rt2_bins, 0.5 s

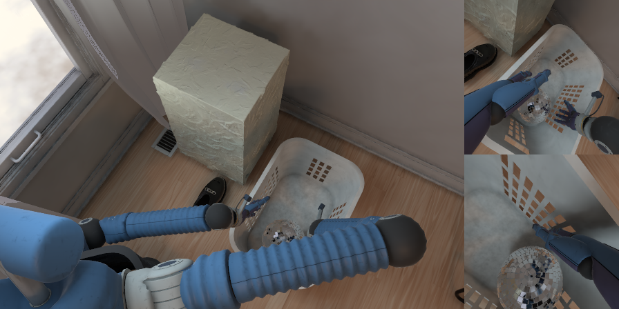R 269 -698 193, 47 47 -74, -53 -52 -67, 47, tips 78 101 98, 36 158 114, 6 169 121, -24 159 115. L 286 -576 409, -50 -77 -39, -65 4 76, 54, tips 78 -101 98, 37 -164 106, 6 -175 115, -25 -167 107. Camera 19 -392 1713, 40 -8 -91, -26 -97 -2

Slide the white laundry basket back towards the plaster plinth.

0 94 92 128 128 129 155 148 128 128 128 128 128 128 128 130 125 128 129 127 158 147 143 112 87 69 137 128 128 128 128 128 128 128 128 128 128 128 128
